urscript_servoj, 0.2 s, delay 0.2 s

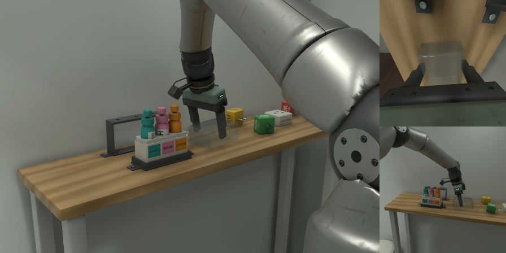R joints 9 57 -27 69 12 50 -128, 648 -316 36, 4 -26 -96, 99 14 0, 77. Torso joints 521. Camera -118 373 343, 75 -61 -28, -63 -78 1
servoj([0.1499, 0.9918, -0.4759, 1.2048, 0.2180, 0.8661, -2.2396])
rq_move(75)
set_torso([0.521])

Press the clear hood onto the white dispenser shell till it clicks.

servoj([0.1412, 0.9637, -0.4858, 1.2303, 0.2287, 0.8454, -2.2025])
rq_move(83)
